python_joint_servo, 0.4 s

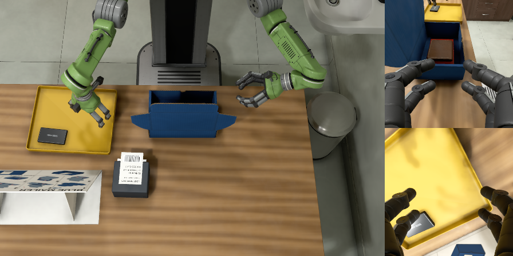R joints 16 3 63 42 54 -139 -19, 541 -322 927, 0 1 -100, 55 83 1, 92, tips 18 -54 147, 18 53 147, -18 53 147, -18 -54 146. L joints 30 -5 82 9 119 -150 42, 479 205 972, 0 -88 -47, -100 0 -1, 40, tips 18 28 146, 18 -28 147, -18 -28 147, -18 28 147. Torso joints 737. Base. Camera 1232 -40 2399, -40 4 -92, 2 100 4
right.servo_j([0.271, 0.045, 1.102, 0.740, 0.936, -2.422, -0.326])
right.gripper.move(0.092)
right.move_thumb(0.018, -0.054, 0.147)
right.move_index(0.018, 0.053, 0.147)
right.move_middle(-0.018, 0.053, 0.147)
right.move_ring(-0.018, -0.054, 0.146)
left.servo_j([0.526, -0.093, 1.423, 0.162, 2.080, -2.626, 0.735])
left.gripper.move(0.040)
left.move_thumb(0.018, 0.028, 0.146)
left.move_index(0.018, -0.028, 0.147)
left.move_middle(-0.018, -0.028, 0.147)
left.move_ring(-0.018, 0.028, 0.147)
torso.move(0.737)
base.move(0.000, 0.000, 0.000)

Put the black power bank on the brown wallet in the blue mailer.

right.servo_j([0.460, 0.501, 0.633, 0.643, 0.787, -2.212, -1.048])
left.servo_j([0.526, -0.093, 1.424, 0.160, 2.081, -2.628, 0.736])
left.move_thumb(0.018, 0.028, 0.147)
left.move_index(0.018, -0.028, 0.146)
